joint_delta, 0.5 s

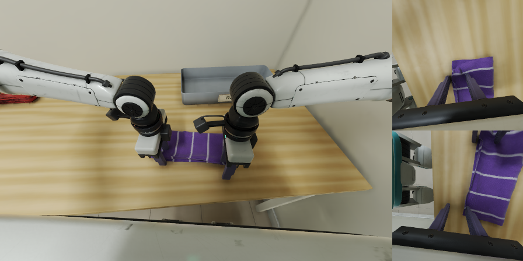R joints 99 29 -101 122 99 -80 0, 310 -80 32, -11 0 -99, 99 0 -11, 48. L joints 103 38 -109 125 89 -75 -3, 353 127 14, 4 0 -100, 100 1 4, 48. Torso joints 275. Base. Head 3 53. Camera 144 4 436, 60 3 -80, 5 -100 0

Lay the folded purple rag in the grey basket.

R518504515497507486495500 L499500499498501501498500 B500500500 E500499
